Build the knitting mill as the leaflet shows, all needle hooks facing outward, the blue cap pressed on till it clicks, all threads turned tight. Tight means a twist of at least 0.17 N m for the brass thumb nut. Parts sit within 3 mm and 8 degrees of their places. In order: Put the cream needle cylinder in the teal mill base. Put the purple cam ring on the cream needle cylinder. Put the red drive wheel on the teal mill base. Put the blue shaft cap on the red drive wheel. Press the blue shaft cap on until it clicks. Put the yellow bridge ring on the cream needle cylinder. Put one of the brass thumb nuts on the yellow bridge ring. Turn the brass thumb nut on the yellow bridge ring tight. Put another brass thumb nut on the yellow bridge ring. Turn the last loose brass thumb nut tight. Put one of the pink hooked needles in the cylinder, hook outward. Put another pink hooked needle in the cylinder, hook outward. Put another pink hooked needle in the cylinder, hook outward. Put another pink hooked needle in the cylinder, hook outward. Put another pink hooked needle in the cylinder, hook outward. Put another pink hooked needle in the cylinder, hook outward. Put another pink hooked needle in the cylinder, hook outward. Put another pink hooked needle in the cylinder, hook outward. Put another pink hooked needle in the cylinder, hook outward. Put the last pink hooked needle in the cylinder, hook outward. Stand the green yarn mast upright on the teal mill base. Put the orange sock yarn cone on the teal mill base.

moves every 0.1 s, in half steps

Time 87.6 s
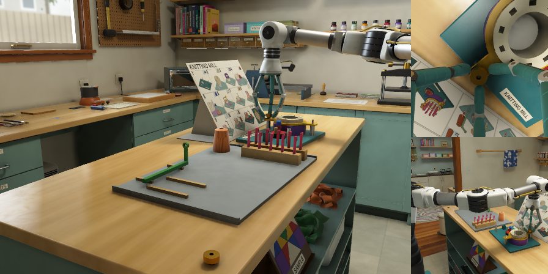C513 R562559599498600498481498402029t500479699i518511699m481511700e639498553

R499496497499354502500t500499500i501500500
R501496498500354500500
R502496496502354501500e483494498
R502496496502354501500
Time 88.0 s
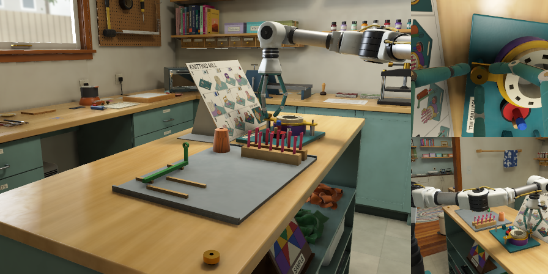C513 R562559599500600497550498414030t500478699i519511699m481511700e637498553

R502496496500354500500
R500496496500354500500
R500498496500354500500
R500498496500354500500
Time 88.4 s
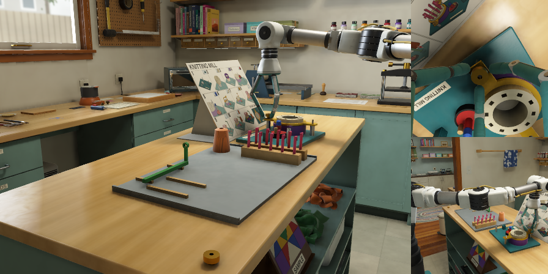C513 R562559599502600498599498488030t500478699i519511699m481511700e636497553

R500496496500354500500
R500496496500354500500
R500496496500354500500
R502496496499354502500
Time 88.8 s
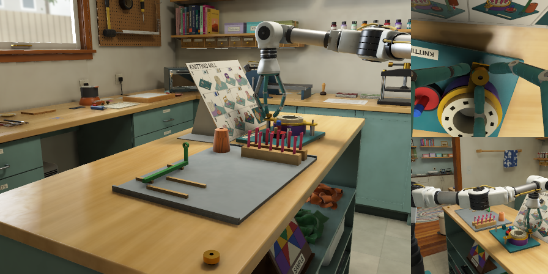C513 R562559599503600500576498565030t500478699i519511699m481511700e636497553

R502496496499354502500
R503498495500354500500
R503498495500354500500e506496501
R503496495500354500500
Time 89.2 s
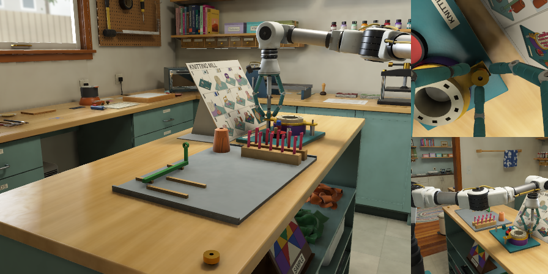C513 R562560599502600502504498600030t500478699i519511699m481511700e637497553

R504496497500354500500
R502496496500364500500
R502496496500404500500
R502496496500448500500
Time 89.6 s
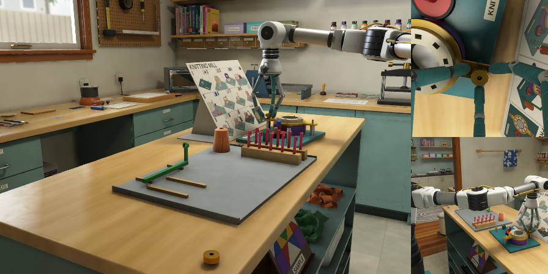C513 R562559600500600503439498579030t500478699i519511699m481511700e639496553

hold
Rt500503500i498499500m503498500
Rt500505500i497498500m505497500
Ri497498500
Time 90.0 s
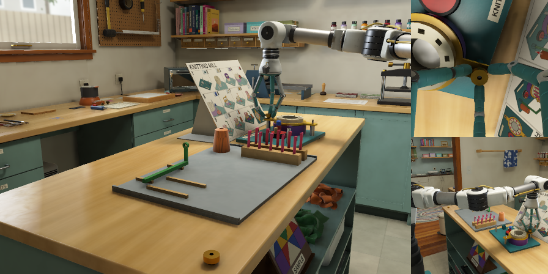C513 R562559600500600503436498577024t500482699i517510699m484509700e640496553

Rt500505500i497498500m505497500
Rt500500499i497498501m501500500
Rt500499500i497498501
Rt500503499i499499499m504497498
Rt500509498i492495496m512493496
Rt500511497i489494495m514492495
Rt500512496i487493495m516491494
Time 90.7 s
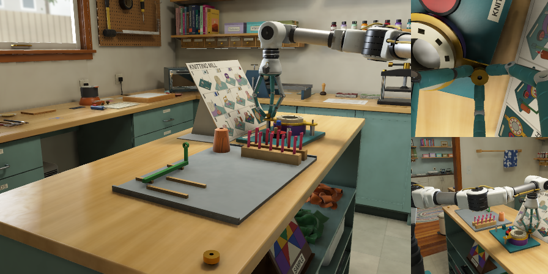C513 R562559600500600503436498577020t500484699i514508699m486508700e640496553

Rt500512496i486492495m516491494
hold
hold
Ri486493495m517491494
hold
R500496496
R500494496
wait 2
R500494496500546500500
R500496496500590500500t500513495i485492494m519490492
R500496496500630500500t500515495i482491493m521488491
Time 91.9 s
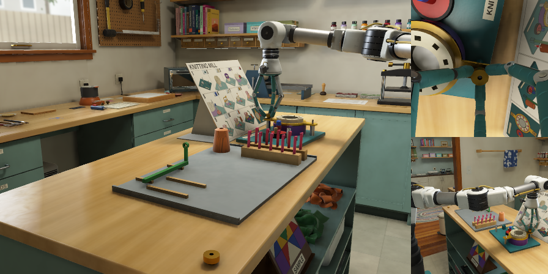C513 R562559599501600503452498588018t500485699i514507699m487509700e639496553

R500494496500642500500t500513496i483494494m518488492
R500494496500644500500t500514496i481493493m520486491
R500494496500646500500t500510497i485496495m516488493
R502494496502646501500
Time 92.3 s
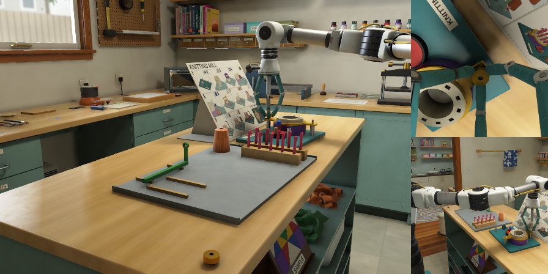C513 R562559599503600501529498596018t500486699i514507699m487510700e637497553

R502496496502646501500i484496495
R502496496500646500500m515487493
R504496497500646500500e488498498
R504496497500646500500t500511497i482495494m516487493
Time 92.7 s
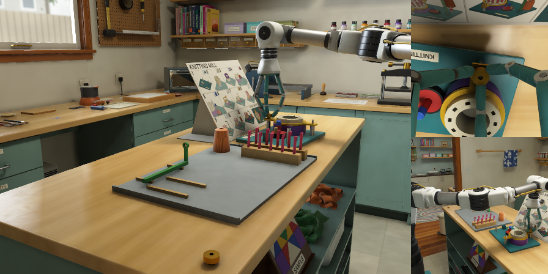C513 R561559599502600499590498543018t500485699i515508699m488510699e636497553

R505494496501646498500t500513496i480494493m518486492
R503494495500646500500t500515495i478494492m520485491
R503496495500646500500t500516494i477493491m521484490
R504496493500646500500i477494492
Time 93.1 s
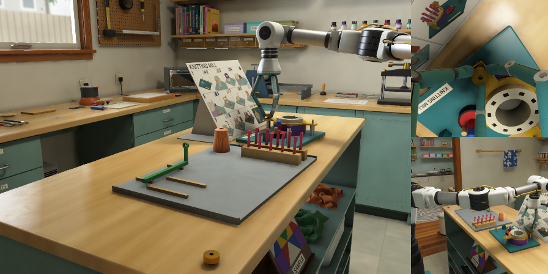C513 R561559600501600498596498473018t500485699i515507699m488509699e636497553

R504494493500646500500
R504494493500646500500
R504494493500646500500
R502494492500646500500
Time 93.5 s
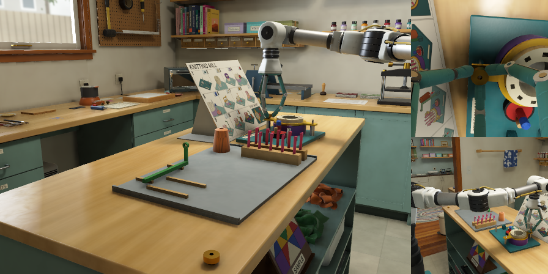C513 R562559600499600498536498407018t500485699i514507699m487508699e638498553

R502496492500646500500
R502496492500646500500i478496492e502498501
R500494491500646500500
R500494491500646500500
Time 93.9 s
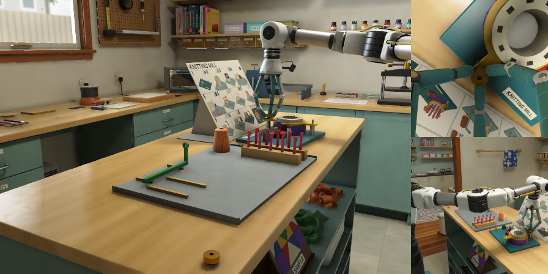C513 R562560600498600499456498410018t500485699i513508699m487508700e640497553

R499494493500646500500
R499494493499644502500
R499494493499644502500
R499496493500646500500
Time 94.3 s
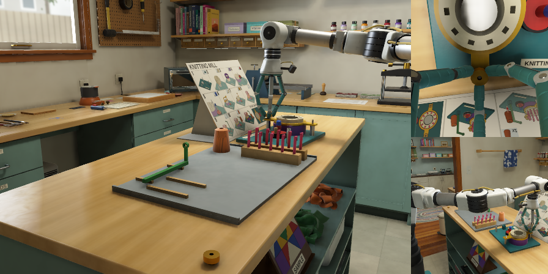C513 R562560600498600501405498470018t500485699i513508699m486508700e641498554

R498494495500638500500
R498494495500600500500i480494493m523486490
R500494496502556501500
hold
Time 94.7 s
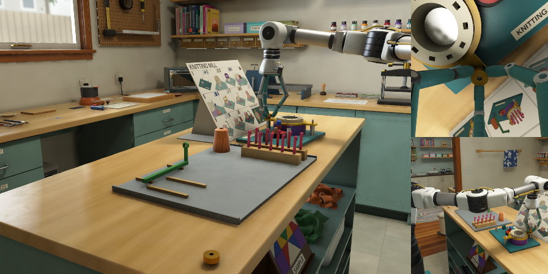C513 R562560599499600502405498532018t500485699i512508699m486508700e640498553

hold
Rm524487490
hold
R499494497t500508498i490497497m512493496
Rt500499500i499500500m500499500
R498496499500474500500i501500500m499500500
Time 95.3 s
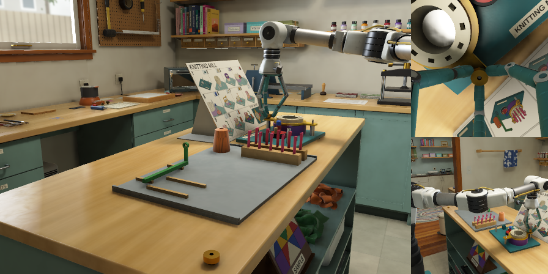C513 R562559599499600503406498534020t500484699i513508699m485508700e641498553

R498496499500432500500t500499500i501501500m499501500
R501496498500390500500t500499500i502502500m499501500
R501496498500366500500t500499500i502502500m498502500
R503498499500356500500t500499499i502502500e494498499
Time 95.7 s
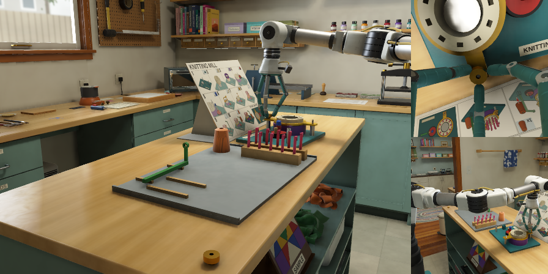C513 R561559600498600501403498477026t500481699i516510699m483510700e640498553

R503498499500354500500t500499499
R503496499500354500500
R502496496500354500500i501500500m499501500
R502498496500354500500t500499501i502500500
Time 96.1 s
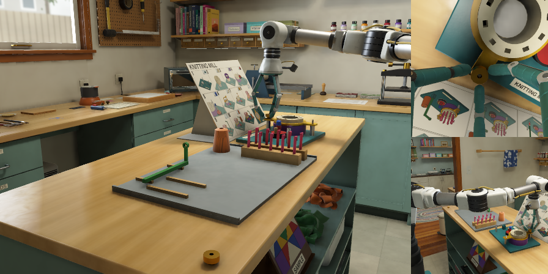C513 R561559600497600499451498413028t500480698i517511699m481511700e640497553

R502498496500354500500m499501499
R502496496500354500500t500499501
R499496497502354501500i501500500
R499496497502354501500
